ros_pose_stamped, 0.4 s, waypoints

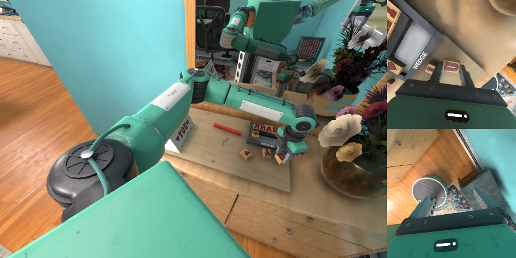R 374 -439 347, 0 0 -100, 1 -100 0, 110. L 653 136 74, 8 -5 -100, -51 -86 1, 41. Base. Head 50 44. Camera 120 75 614, 45 55 -70, 77 -64 0
right_pose: {position: {x: 0.3744, y: -0.4386, z: 0.3467}, orientation: {x: -1.000, y: -0.003, z: 0.001, w: 0.002}}
right_gripper: {position: 0.1100}
left_pose: {position: {x: 0.6526, y: 0.1363, z: 0.0741}, orientation: {x: 0.964, y: -0.262, z: 0.047, w: 0.016}}
left_gripper: {position: 0.0410}
base: {forward: 0.0000, left: 0.0000, turn_left: 0.000}
head: {pan: 0.877, tilt: 0.763}

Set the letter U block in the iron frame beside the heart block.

right_pose: {position: {x: 0.3741, y: -0.4389, z: 0.3470}, orientation: {x: -1.000, y: -0.002, z: 0.001, w: 0.002}}
left_pose: {position: {x: 0.6786, y: 0.1872, z: 0.0970}, orientation: {x: 0.931, y: -0.362, z: 0.044, w: 0.023}}
left_gripper: {position: 0.0327}
base: {forward: -0.0002, left: -0.0001, turn_left: 0.000}
